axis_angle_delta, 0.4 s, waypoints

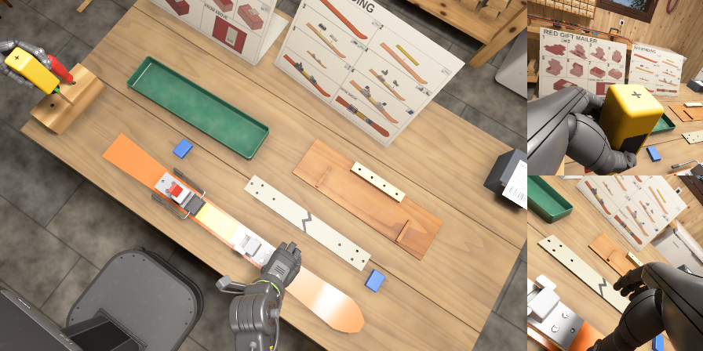R 493 -319 152, 0 0 -100, 100 0 0, 74, tips 13 -4 105, 18 83 105, 3 83 106, -11 83 102, -23 81 89. L 514 328 280, -2 -82 -57, -100 -1 4, 36, tips 13 -15 105, 17 -63 105, 3 -64 106, -11 -64 102, -24 -58 92. Base. Camera 475 -282 972, 20 12 -97, 58 -81 2

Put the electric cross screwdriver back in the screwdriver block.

right position: 0.0 0.0 0.0; rotation: 0.99 0.08 -0.14 0.1; gripper: 7.4; thumb: 0.0 0.0 0.0; index: 0.0 0.1 0.0; middle: 0.0 0.0 0.0; ring: 0.0 0.0 0.0; little: -0.1 0.2 -0.1
left position: -3.1 8.2 -2.9; rotation: 0.07 -0.01 -1.00 5.6; gripper: 2.1; thumb: 0.1 -3.0 -0.9; index: 0.0 1.6 -0.4; middle: 0.0 1.0 -0.2; ring: 0.1 0.5 -0.1; little: 0.1 0.0 0.0
base: 0.0 0.0 0.0
